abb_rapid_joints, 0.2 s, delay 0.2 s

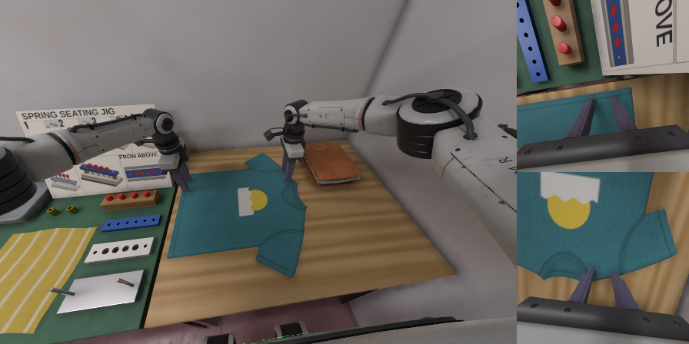R joints 93 15 -121 50 -67 69 -60, 607 -177 785, 0 0 -100, 100 0 0, 41. L joints 86 23 -102 54 95 -77 -59, 602 209 785, 0 0 -100, 100 0 0, 41. Torso joints 313. Base. Head -7 46. Camera 150 -10 1283, 69 -8 -72, -12 -99 0
T_ROB_R: MoveAbsJ [93.2,15.0,-121.3,50.5,-66.8,69.2,-59.8], vmax, fine, tool0;
T_ROB_R: g_MoveTo 41.0;
T_ROB_L: MoveAbsJ [85.8,22.9,-102.2,54.5,94.8,-76.6,-58.8], vmax, fine, tool0;
T_ROB_L: g_MoveTo 41.0;
Set_torso [312.7];
Set_base [0.0,0.0,0.0];
Set_head [-6.9,45.8];

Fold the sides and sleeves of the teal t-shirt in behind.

T_ROB_R: MoveAbsJ [91.9,14.7,-121.3,49.6,-67.1,68.4,-60.1], vmax, fine, tool0;
T_ROB_L: MoveAbsJ [84.7,22.5,-102.2,53.6,94.3,-75.8,-59.1], vmax, fine, tool0;
Set_base [-0.3,0.0,0.0];
